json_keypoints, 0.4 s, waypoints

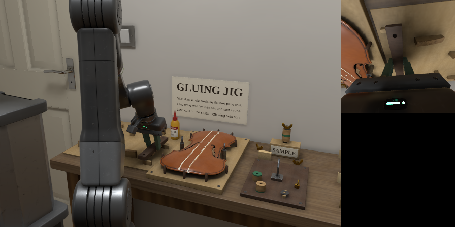R 469 131 37, 34 4 -94, -11 99 1, 27. Base. Camera -416 -460 507, 82 48 -31, 50 -86 -1
{"arm": {"points": [428.0, 126.1, 149.4, 471.4, 107.9, 36.5, 466.3, 154.7, 36.8]}, "base": [0.0, 0.0, 0.000]}

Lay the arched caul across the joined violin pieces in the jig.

{"arm": {"points": [433.8, 113.3, 201.7, 471.2, 87.8, 88.9, 477.8, 126.7, 89.1]}}
